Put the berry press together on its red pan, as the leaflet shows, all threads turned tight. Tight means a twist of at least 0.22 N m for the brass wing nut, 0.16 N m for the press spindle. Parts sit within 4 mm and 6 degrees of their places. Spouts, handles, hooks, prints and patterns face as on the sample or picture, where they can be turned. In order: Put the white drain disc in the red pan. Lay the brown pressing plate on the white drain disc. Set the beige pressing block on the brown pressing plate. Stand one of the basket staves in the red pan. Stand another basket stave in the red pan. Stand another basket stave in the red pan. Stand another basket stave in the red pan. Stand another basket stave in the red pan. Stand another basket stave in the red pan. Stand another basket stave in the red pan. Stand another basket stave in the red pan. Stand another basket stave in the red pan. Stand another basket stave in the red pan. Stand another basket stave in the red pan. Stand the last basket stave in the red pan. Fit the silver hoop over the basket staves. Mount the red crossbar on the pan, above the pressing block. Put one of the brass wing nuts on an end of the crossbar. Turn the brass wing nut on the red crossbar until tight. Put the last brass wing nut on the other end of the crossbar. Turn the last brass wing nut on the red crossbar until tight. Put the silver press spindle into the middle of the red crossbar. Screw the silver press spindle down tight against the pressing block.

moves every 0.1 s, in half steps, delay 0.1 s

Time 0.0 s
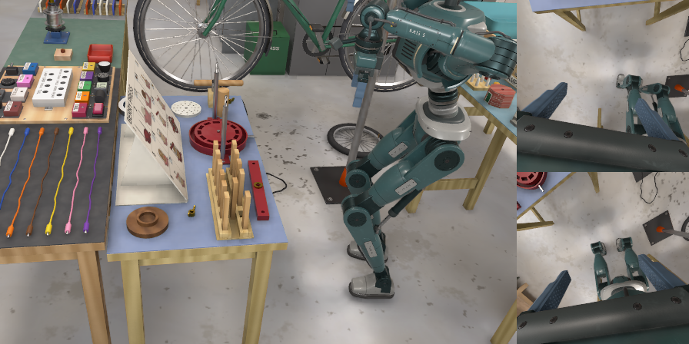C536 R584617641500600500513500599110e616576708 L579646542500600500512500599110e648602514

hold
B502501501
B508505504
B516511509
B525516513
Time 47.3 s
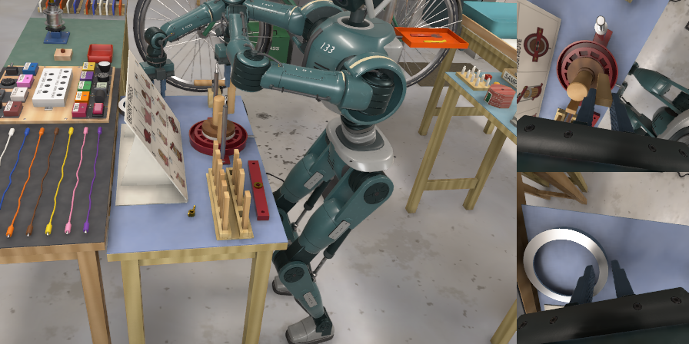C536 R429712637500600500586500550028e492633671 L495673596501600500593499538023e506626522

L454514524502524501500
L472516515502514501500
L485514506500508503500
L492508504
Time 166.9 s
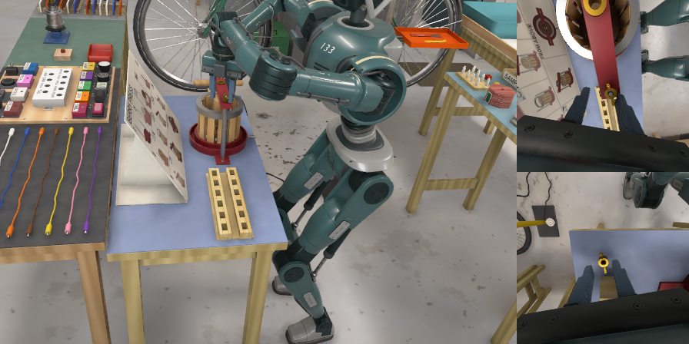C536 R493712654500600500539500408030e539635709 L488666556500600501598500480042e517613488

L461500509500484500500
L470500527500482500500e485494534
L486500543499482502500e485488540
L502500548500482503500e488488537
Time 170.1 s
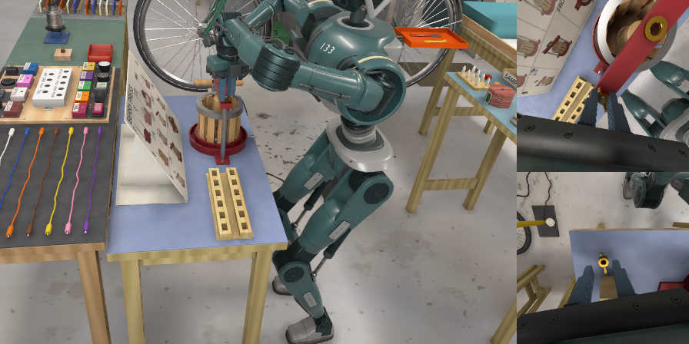C536 R493712654500600500539500408030e539635709 L491667560500600501587500549016e518609489

L500500500500580500500e496512499
L498500499500580500500
L498500499500578500500
L498500499500562500500
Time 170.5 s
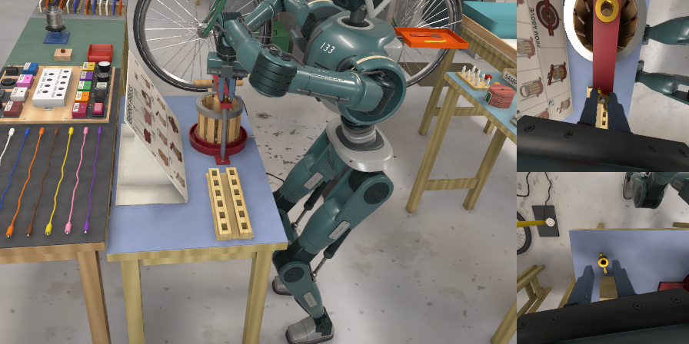C536 R493712654500600500539500408030e539635709 L491667559501600501600500494016e517612489

L500500500500544500500
L500500500500526500500
hold
hold
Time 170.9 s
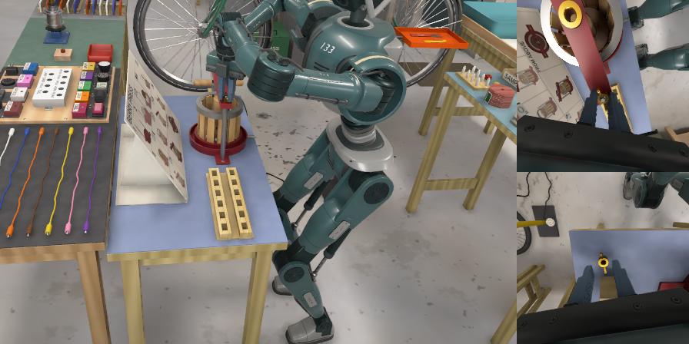C536 R493712654500600500539500408030e539635709 L491667559501600501593499463016e516614489

L500500500500504500510
hold
hold
hold
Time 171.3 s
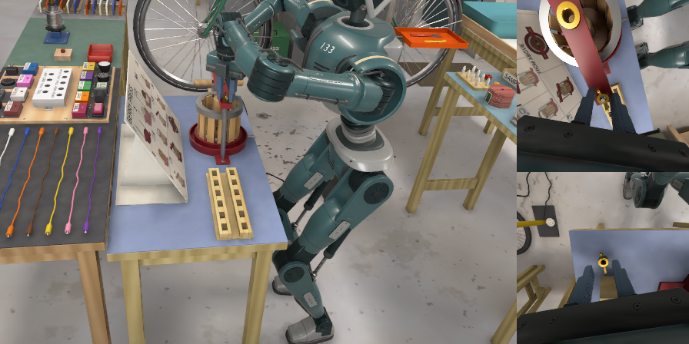C536 R493712654500600500539500408030e539635709 L491667559501600501592500461026e516614489

R500502500 L500498500500500500540
R500518500 L502482494500500500540
R500534500 L504464485500500500535e515474489
R500536500 L513456462e527474468
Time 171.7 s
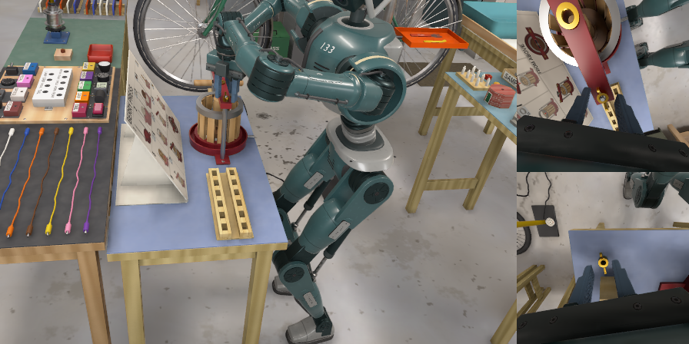C536 R493713654500600500539500408030e538635709 L491666559501600501592499461040e517614489

R501528498500500500470 L523460438
R501516498 L532470417
L535482407
L536494403
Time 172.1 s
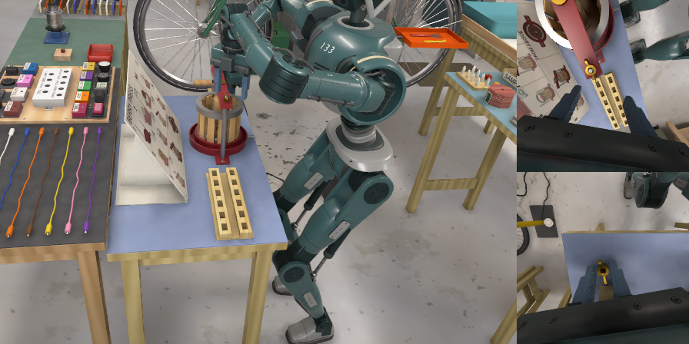C536 R493720654500600500540500408019e535635708 L496657548500600501592500461070e524611479

L536500403e574512423
L536502403
L535502404
L531504412
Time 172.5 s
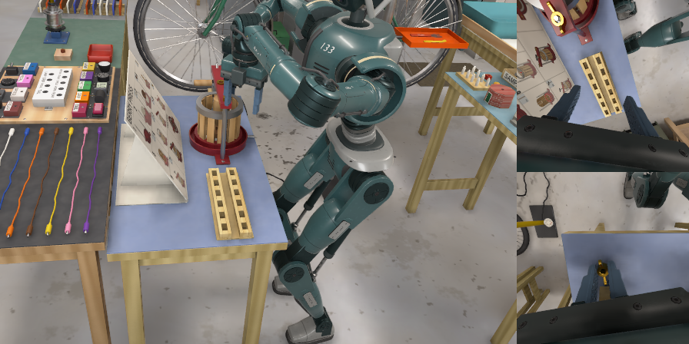C536 R493720654500600500539500408017e535635708 L504657527500600501592500461070e539614462

L529504421
L523502438
L516500456
L509500476
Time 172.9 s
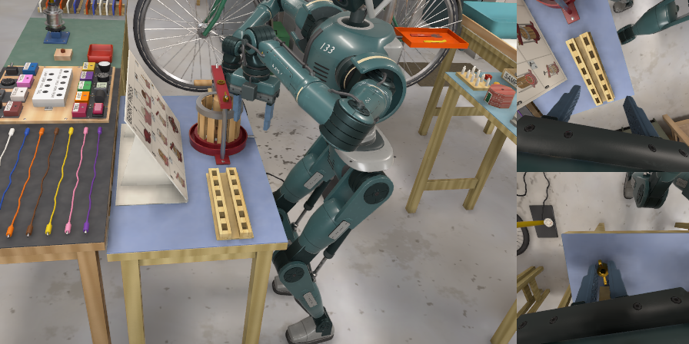C536 R493720654500600500539500408017e535635708 L510657511501600501592500461070e554619452

hold
hold
hold
R498478496500496500500
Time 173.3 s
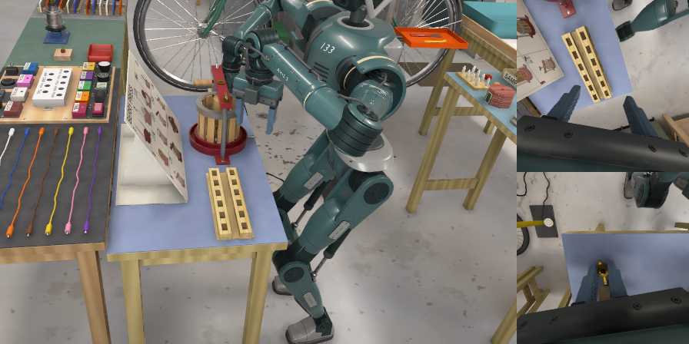C536 R493720654500600500539500408017e535635708 L511658508501600501592500461070e557620451

R498452493500492500500
R494430485500482500500
R494422476500472500500
R491426470500464500500
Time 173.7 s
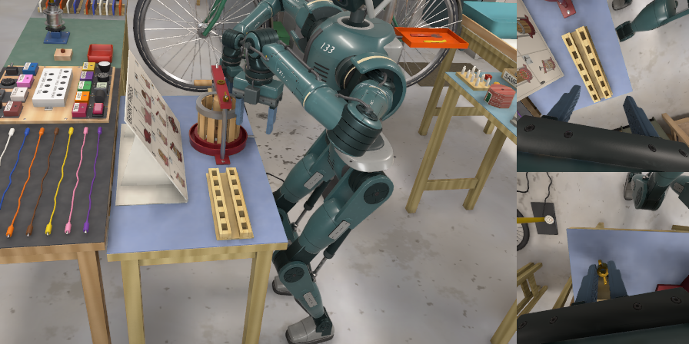C536 R492711652499600500545500411017e537635709 L511657508501600501592500461070e557620451

R491436467500462500500e474490491
R490442465500460500500e471490489 Le503494500
R491446467500460500500
R491448467500460500500
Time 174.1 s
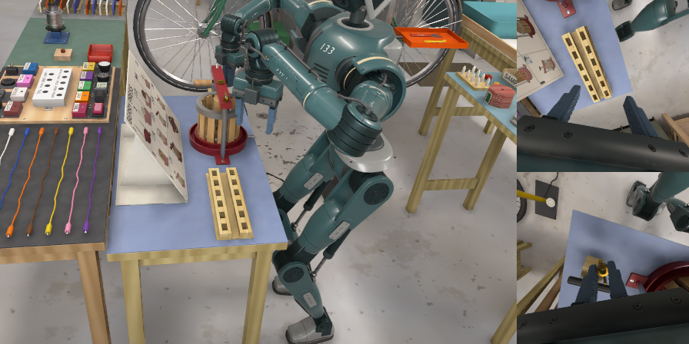C536 R490697645499600500567501426017e533632707 L511658508501600501592499461070e557620451

R488450467500462500500
R488448467500462500500
R490448468500462500500
R491446467500460500500
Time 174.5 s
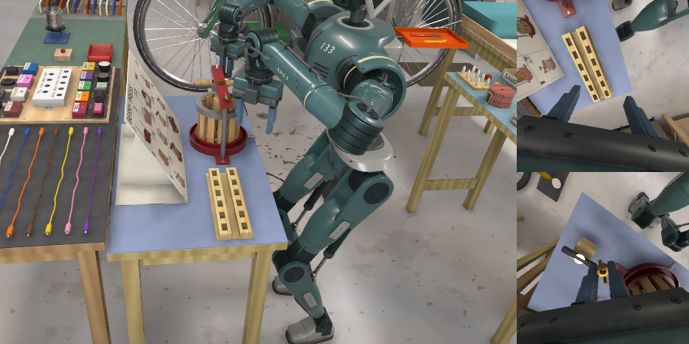C536 R488686638499600500586501448017e526628704 L511658508501600501592500461070e557619451

R490448465500460500500
R490448465500460500500
R491448467500462500500e472464474
R490448468500462500500e475460474
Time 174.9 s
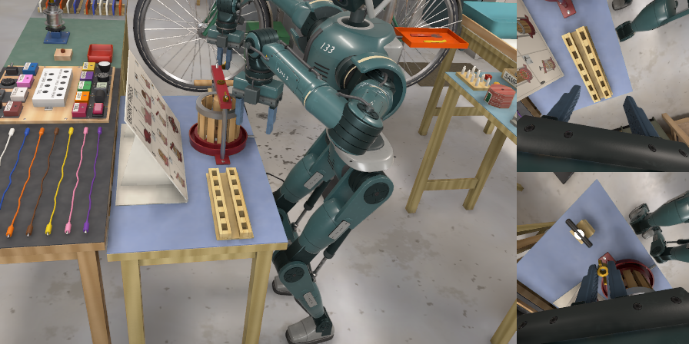C536 R486674631499600500597501475017e519623699 L511657508501600501592500461070e557619451

R490448468500462500500e476462472
R491450467500462497500
R490448465500460500500
R490452465500460500500
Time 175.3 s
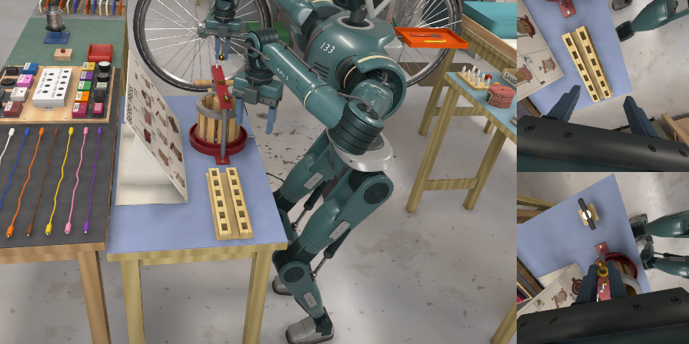C536 R484664624499600500600501503017e514615694 L511658508501600501592500461070e557619451

R490462468500462500500
R491482470500464500500
R492504472500468500500
R494522482500478500500
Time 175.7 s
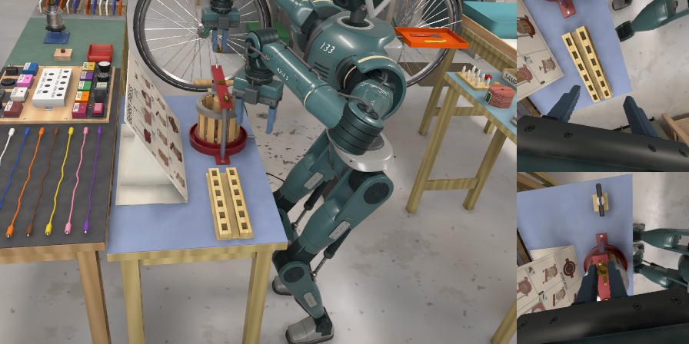C536 R482656617499600500595501531017e509611688 L511657508501600501592500461070e557619451

R496530492500490500500
R500526497 L500500500
R500516500
hold
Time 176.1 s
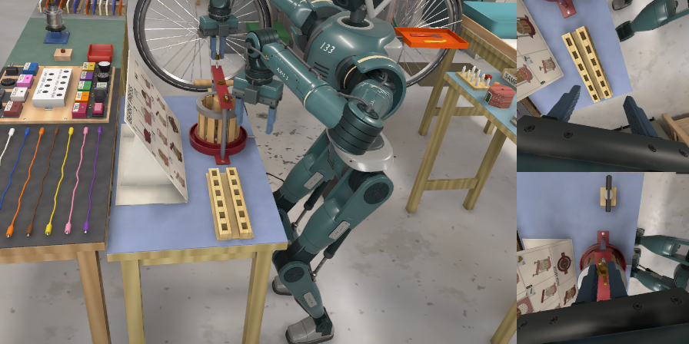C536 R482661615499600500591501541017e506613686 L511657508501600501592500461070e557619451

R500502500
hold
R500500500500498500500
hold
hold
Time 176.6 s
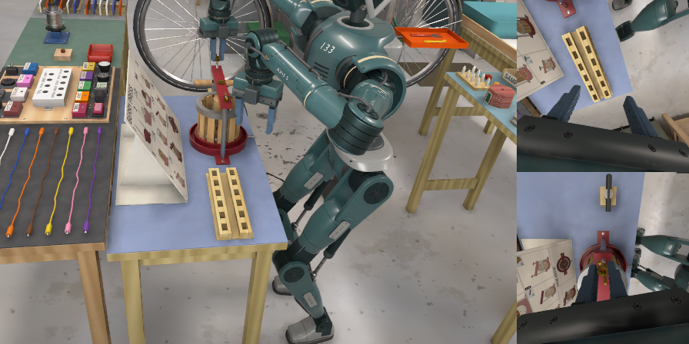C536 R482662615499600500591501541017e506613686 L511658508501600501592500461070e557619451

R500506500
R500514500
R500518500
R500516500
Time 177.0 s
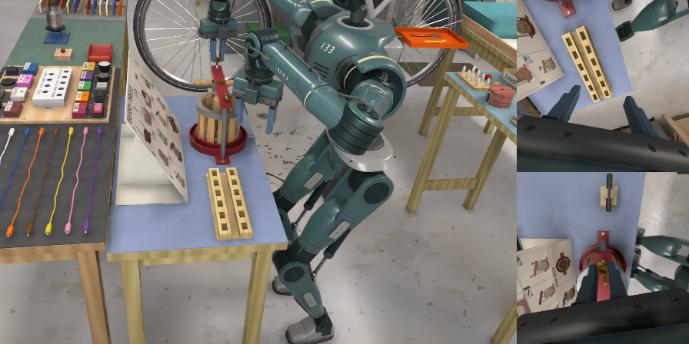C536 R482663615499600500591501541017e506614686 L511658508501600501592500461070e557619451

R500514500
R500514500e502498501
R500510500
R500504500500506500500
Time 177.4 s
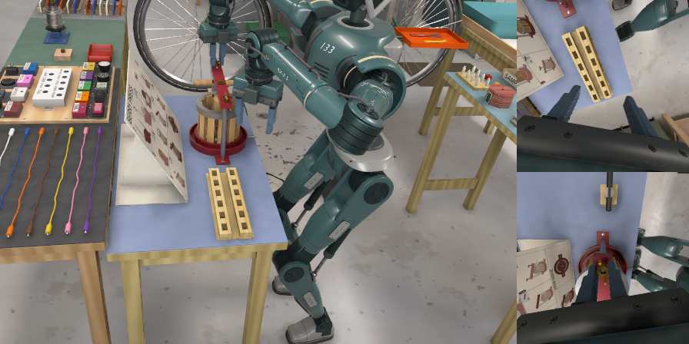C536 R482666615500600500591500541017e506615686 L511658508501600501592500461070e557619451

R500502500500542500500
R500502500500580500500
R500502500499600502500
R500502500499604502500e504488498
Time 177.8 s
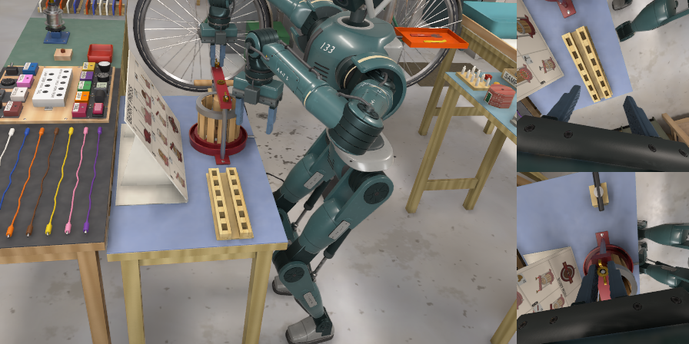C536 R482667615500600500599500514017e506614686 L511657508501600501592500461070e557619451

R500502500500604500500
R498502499500598500500
R498502499500562500500
hold
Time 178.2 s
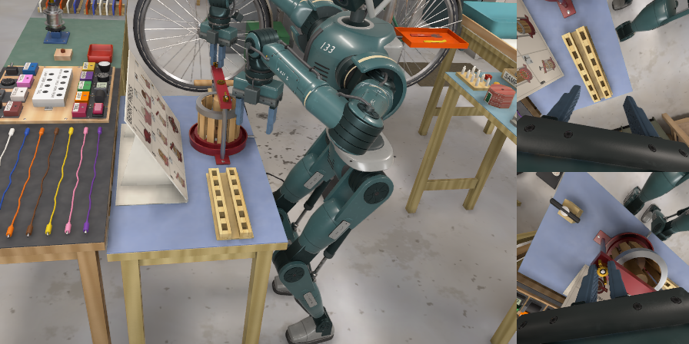C536 R482667615500600500583500444017e507612686 L511657508501600501592500461070e557619451

R498502499500504500500
hold
hold
R500500500500500500500
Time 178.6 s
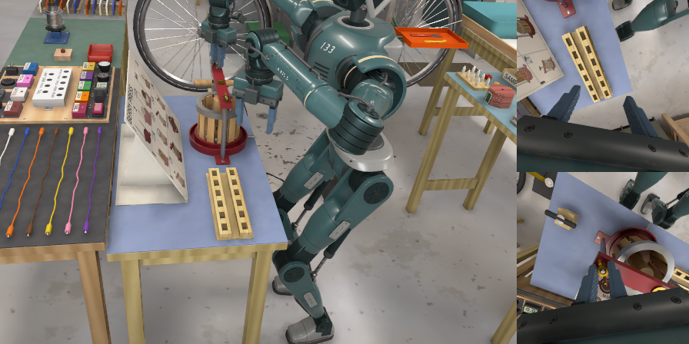C536 R482667615500600500577500436017e507612686 L511658508501600501592500461070e557619451

hold
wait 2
R498500499500500500525
hold
R500500500
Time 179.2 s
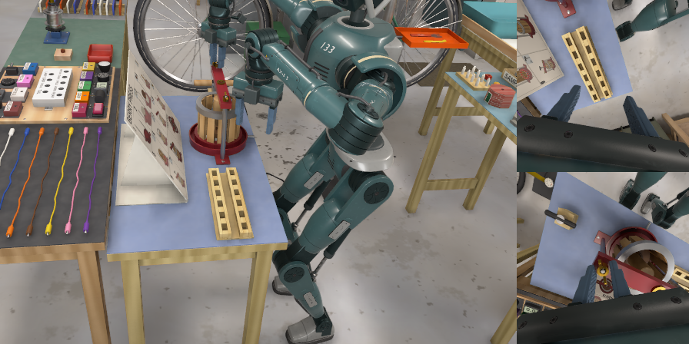C536 R482667615500600500577500436028e507612686 L511657508501600501592500461070e557619451

hold
hold
R496498502
R491496505500498500500
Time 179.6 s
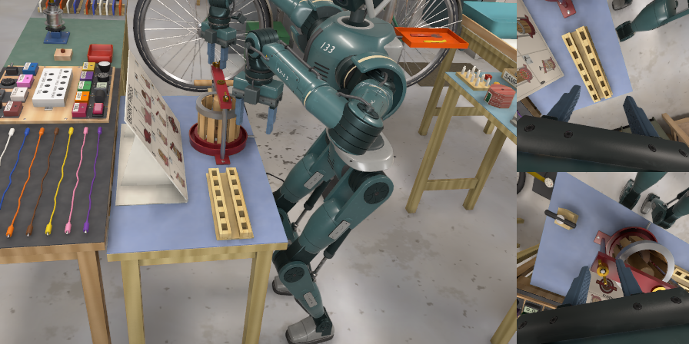C536 R482667615500600500577500436042e507612686 L511657508501600501592500461070e557619451

R478496495500492500500
R466500482500486500500
R457502486500484500500
R458502504500484500500
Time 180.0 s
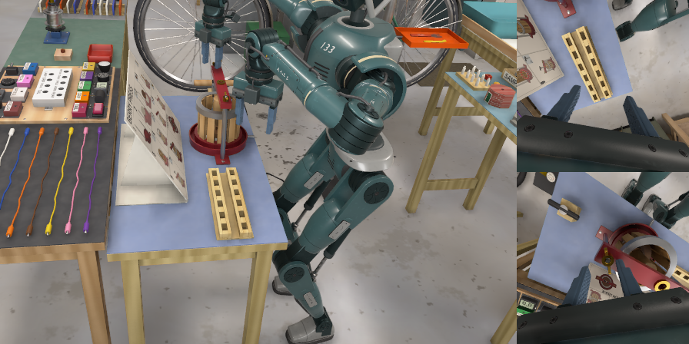C536 R476666613500600500581500441042e505612684 L511657508501600501592500461070e557619451

R469500521500482500500
R482500532499482502500
R502500541499482502500
R520500548500484500500
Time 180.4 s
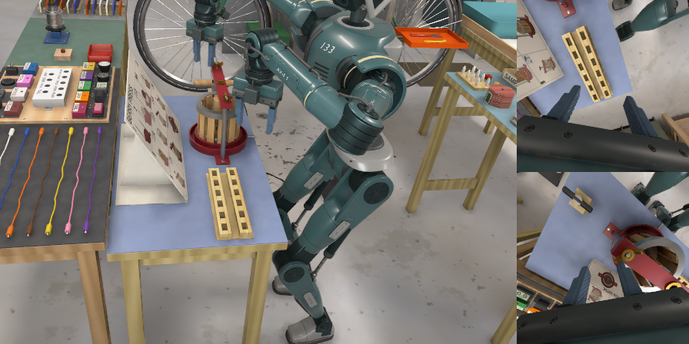C536 R471666617500600500588500452042e505614684 L511658508501600501592500461070e557619451

R533500535502482501500
R538500513500482500500
R535500490500482500500
R530500476501482498500e495488491
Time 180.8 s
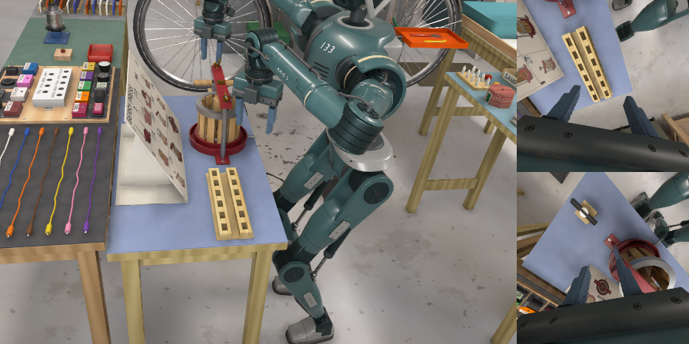C536 R476666623499600499592501461042e510616691 L511657508501600501592500461070e557619451

R517500457501482498500
R500500440500482500500
R483500445500482500500
R472502459498482499500
